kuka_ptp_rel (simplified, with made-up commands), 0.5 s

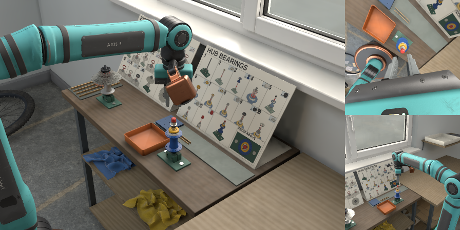R joints 4 -9 106 0 83 123, 563 -35 231, 0 0 -100, 80 -60 0, 26. Camera -57 -913 873, 48 69 -54, 82 -58 0

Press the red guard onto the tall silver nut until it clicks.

PTP_REL {A1 -0.01, A2 0.00, A3 -0.59, A4 0.00, A5 0.59, A6 0.01}
